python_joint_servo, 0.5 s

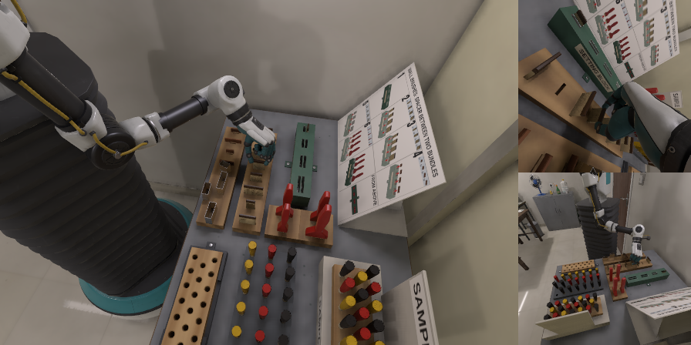R joints 8 1 79 -41 -82 51, 398 -354 40, -31 -22 -93, 58 -82 0, 17, tips 15 24 124, 15 68 125, 7 44 69, -10 40 61, -21 39 55. Torso joints 450. Base. Camera 14 -706 704, 43 39 -81, 70 -71 3
arm.servo_j([0.131, 0.014, 1.383, -0.723, -1.425, 0.898])
arm.gripper.move(0.017)
arm.move_thumb(0.015, 0.024, 0.124)
arm.move_index(0.015, 0.068, 0.125)
arm.move_middle(0.007, 0.044, 0.069)
arm.move_ring(-0.010, 0.040, 0.061)
arm.move_little(-0.021, 0.039, 0.055)
torso.move(0.450)
base.move(0.000, 0.000, 0.000)

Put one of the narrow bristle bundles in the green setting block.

arm.servo_j([0.121, 0.024, 1.552, -0.685, -1.469, 0.709])
arm.gripper.move(0.002)
arm.move_thumb(0.017, 0.045, 0.118)
arm.move_index(0.018, 0.048, 0.118)
arm.move_middle(0.007, 0.044, 0.064)
arm.move_ring(-0.010, 0.041, 0.057)
arm.move_little(-0.021, 0.040, 0.053)
